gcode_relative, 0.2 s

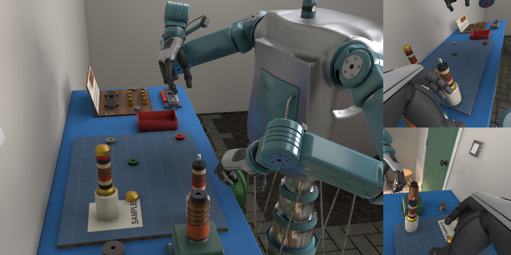R 389 -71 306, -22 36 -90, 84 54 1, 31, tips 15 15 124, 15 79 125, 6 44 74. L 366 261 187, -34 -25 -91, -59 81 0, 53, tips 15 -13 124, 24 -80 126, 6 -81 125. Base. Camera 784 953 696, -35 -84 -42, -93 38 1

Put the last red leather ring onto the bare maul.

T1 G91 G1 X-11.2 Y-43.3 Z-12.8 A-0.2 B0.1 C-1.0 S31.3
T2 G91 G1 X0.0 Y0.0 Z0.0 A0.0 B0.0 C0.0 S53.0
